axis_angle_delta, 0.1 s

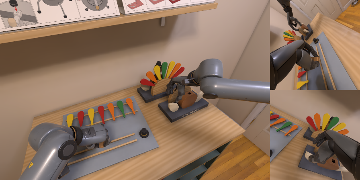R 585 -204 149, 0 20 -98, 100 -1 0, 47, tips 17 16 124, 26 79 125, 6 79 125, -13 40 66. L 494 175 98, 24 -1 -97, -15 99 -4, 3, tips 16 -32 123, 24 -58 124, 6 -45 63, -14 -42 57. Camera 195 109 592, 73 -22 -64, -33 -94 -5

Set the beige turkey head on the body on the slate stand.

right position: 0.6 1.1 2.3; rotation: 0.40 0.80 -0.45 8.9; gripper: 4.7; thumb: 0.0 0.0 0.0; index: 0.0 0.1 0.0; middle: 0.0 0.0 0.0; ring: 0.0 0.0 0.0
left position: 1.3 -4.9 1.4; rotation: -0.01 -0.85 -0.53 9.5; gripper: 0.0; thumb: 0.4 -1.4 -0.5; index: -0.1 1.4 -0.5; middle: 0.0 0.0 0.0; ring: 0.0 0.0 0.0
